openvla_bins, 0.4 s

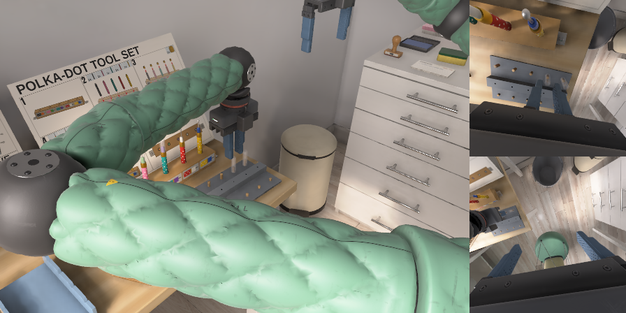R 198 -257 885, 0 81 59, 76 -38 53, 110. L -2 -14 956, -1 81 58, 71 -41 57, 22. Camera 620, 1 -81 -59

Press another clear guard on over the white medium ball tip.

128 128 128 128 128 128 255 128 141 137 129 129 128 51
